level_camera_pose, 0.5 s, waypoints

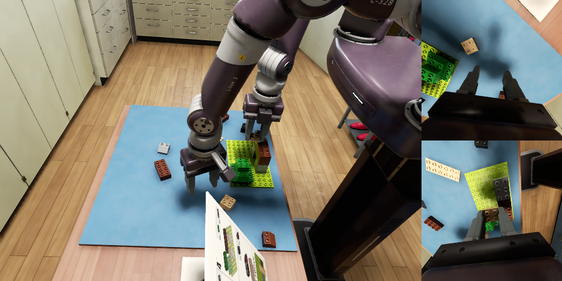R 159 486 543, -2 100 0, 100 2 -4, 31. L 14 529 396, 1 100 1, -92 1 -40, 52. Base. Camera 1495, 5 69 72, 100 -7 0
R540622386498600500600502496031 L503632349501600501408501460052 B500500500

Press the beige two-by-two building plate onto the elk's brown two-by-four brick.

R548625378499600499600501502001 L501633346501600500409501458052
